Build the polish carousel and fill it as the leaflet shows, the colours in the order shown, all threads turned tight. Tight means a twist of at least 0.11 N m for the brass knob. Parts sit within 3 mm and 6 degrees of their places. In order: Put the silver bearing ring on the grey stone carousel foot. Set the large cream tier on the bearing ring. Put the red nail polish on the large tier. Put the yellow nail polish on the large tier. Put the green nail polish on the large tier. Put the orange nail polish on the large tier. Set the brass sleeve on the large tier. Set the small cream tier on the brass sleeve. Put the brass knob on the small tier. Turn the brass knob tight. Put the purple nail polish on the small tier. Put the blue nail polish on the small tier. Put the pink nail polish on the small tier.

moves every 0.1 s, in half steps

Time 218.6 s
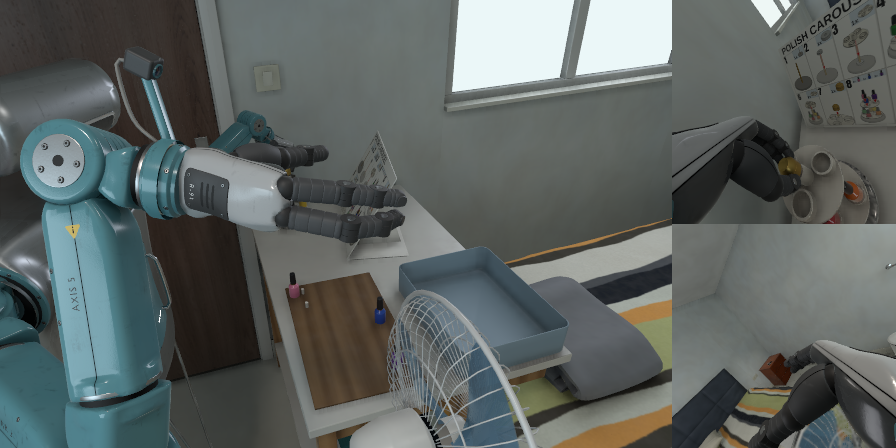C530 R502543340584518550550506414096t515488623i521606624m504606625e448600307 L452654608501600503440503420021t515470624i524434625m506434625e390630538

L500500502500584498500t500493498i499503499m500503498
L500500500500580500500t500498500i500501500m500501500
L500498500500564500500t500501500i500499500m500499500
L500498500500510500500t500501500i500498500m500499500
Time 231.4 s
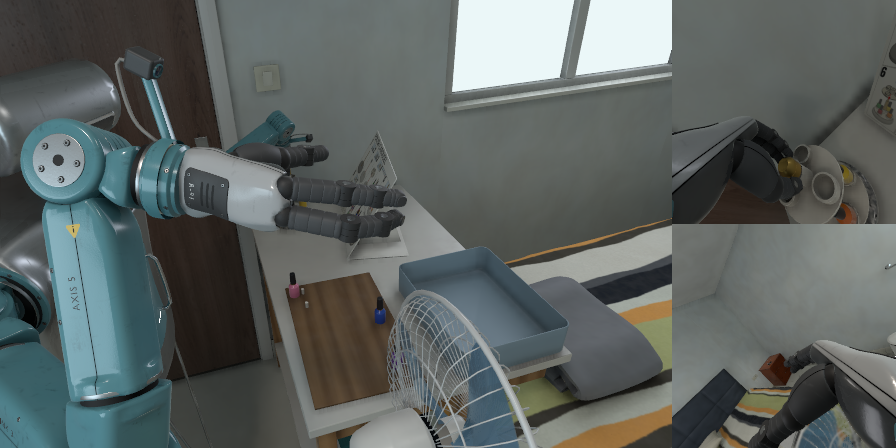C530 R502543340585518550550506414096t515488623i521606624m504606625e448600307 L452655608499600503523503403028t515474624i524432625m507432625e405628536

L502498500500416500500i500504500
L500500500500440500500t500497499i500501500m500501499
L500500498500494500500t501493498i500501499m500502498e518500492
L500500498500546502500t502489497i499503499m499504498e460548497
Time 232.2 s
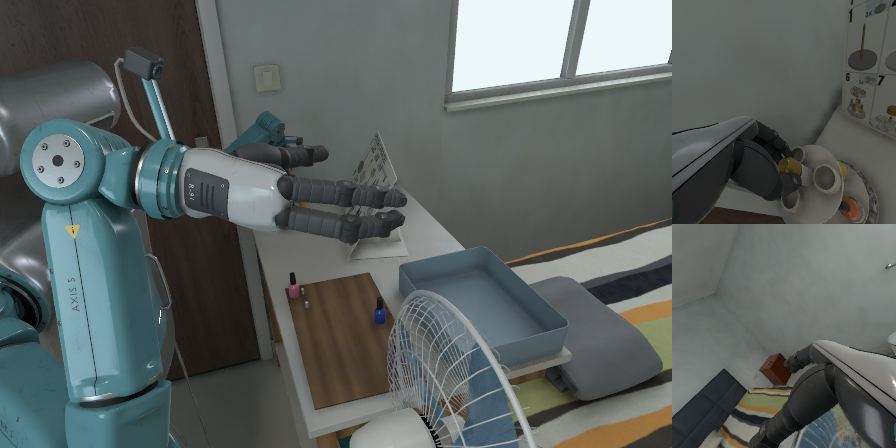C530 R502543339584518550550506414096t515488623i521606624m504606625e448600307 L452655608500600503485503401021t516470624i523434625m506435625e400632535

L498498500500608500500
L500500502500600498500
L500500502500592498500
L500500502500586498500
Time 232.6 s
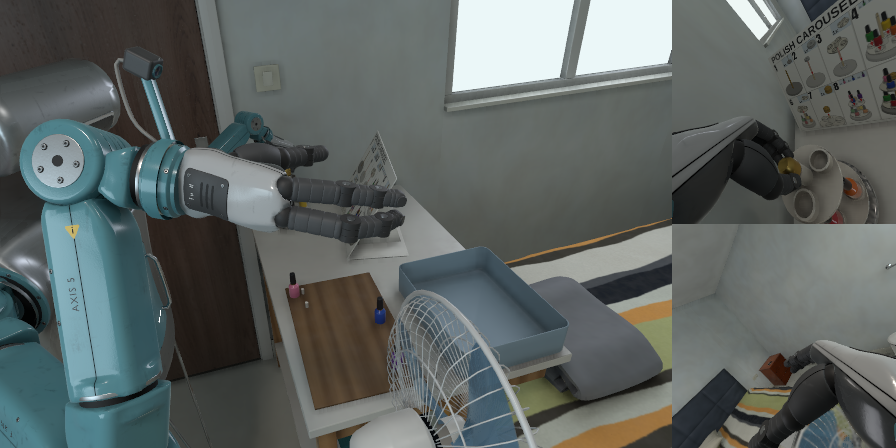C530 R502543339584518550550506414096t515488623i521606624m504606625e448600307 L452655608502600503430503429021t516470624i523434625m506435625e391631538

L500500502498582500500t499495498i500503499m500503499
L502500502498580500500t500499500i500501500m500501500
L500500502500550498500t500501500i500499500m500499500
L500498500502490498500t501501500i500497500m500498500
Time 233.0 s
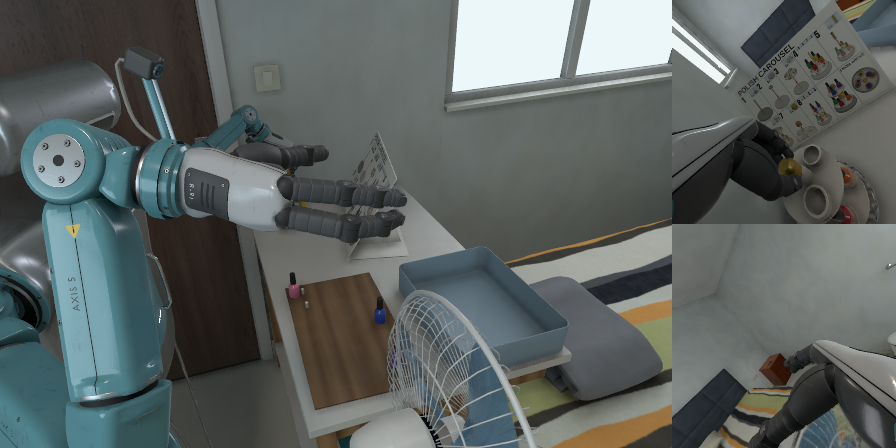C530 R502543340585518550550506414096t515488623i521606624m504606625e448600307 L452655608504600501404504473023t516472625i524434625m506435625e394619542

L500500498500442500500t500501500i500497500m500497500
L500500498500422500500t500501500
L500500500500416500500i500501500m500499500e494546478
L500500500500414500500t500502500i500501500
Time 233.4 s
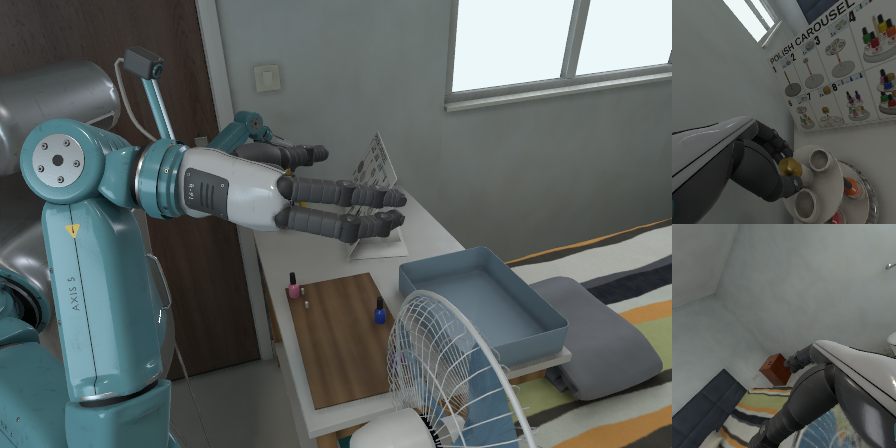C530 R502543340585518550550506414096t515488623i521606624m504606625e448600307 L452655608502600502434503425027t516473625i524432625m506432625e390630538

L502500498500408500500i500500501
L502500498500400500500i500499500m501499500
L502500500500392500500
L502500502500386500500
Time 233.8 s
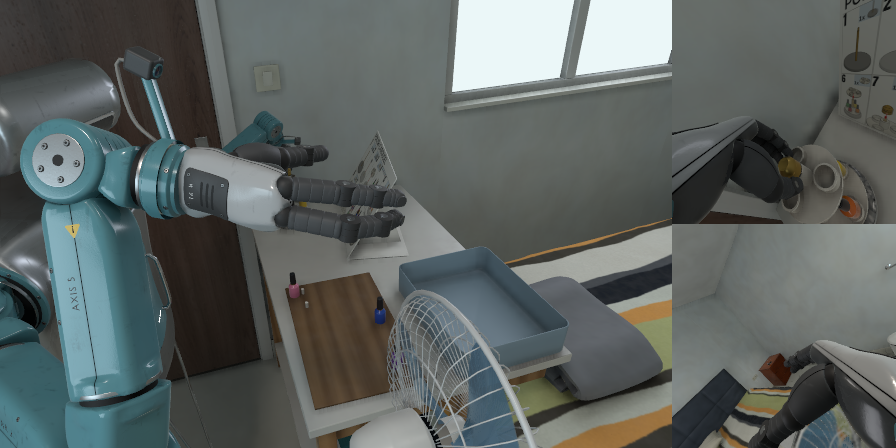C530 R502543340585518550550506414096t515488623i521606624m504606625e448600307 L452655608500600503491503400029t516475625i524432625m506431625e398631536

L502500502502392502500t499495500i500504500m500504500
L502500500502408502500
L500500500500422500500i500504500m500504500
L500500500500462500500t501496499i500500499m500501500
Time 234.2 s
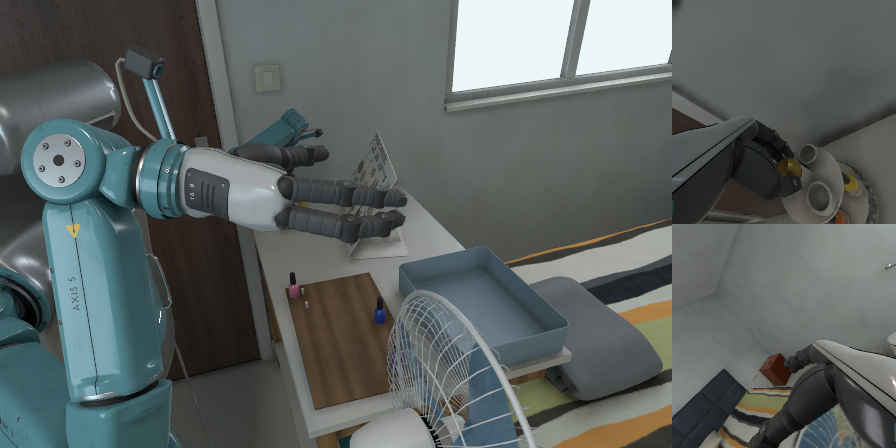C530 R502543340585518550550506414096t515488623i521606624m504606625e448600307 L453655608498600503557503418023t514472625i524434625m506434625e417621534

L500498498500520502500t502491497i499502499m500502499e484522498
L498500500500562500500t502489497i499504499m500504498
L496500500500586500500i499505499m500505498e416564505
L498500500500604500500t500490497i500506499
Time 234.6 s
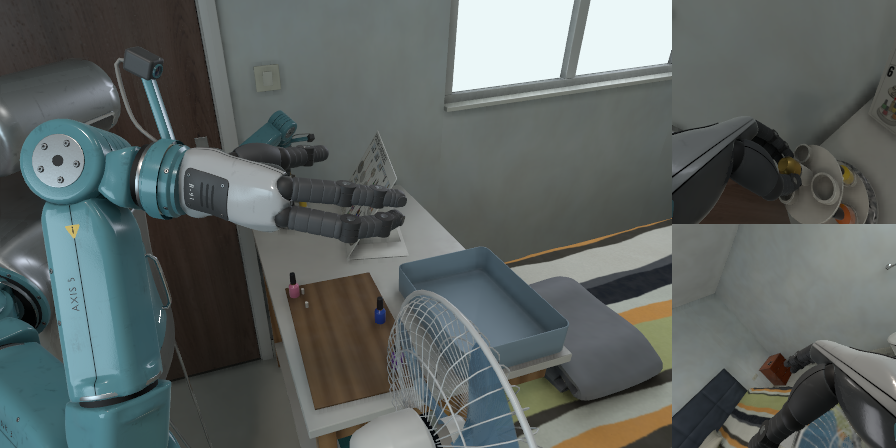C530 R502543340584518550550506414096t515488623i521606624m504606625e448600307 L453655608499600503518503402021t516470624i523434625m506434625e408629534

L498500502500612500500
L498498502500612500500
L498498502500604500500
L500498502500596498500
